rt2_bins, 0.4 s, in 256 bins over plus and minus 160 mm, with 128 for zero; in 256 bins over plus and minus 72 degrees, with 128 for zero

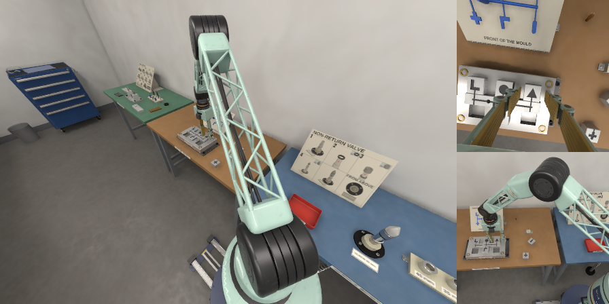R 815 -465 85, 0 0 -100, -100 0 0, 68. Camera 36 148 819, 49 -54 -69, -74 -67 0

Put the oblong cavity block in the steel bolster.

0 64 128 143 128 128 111 156
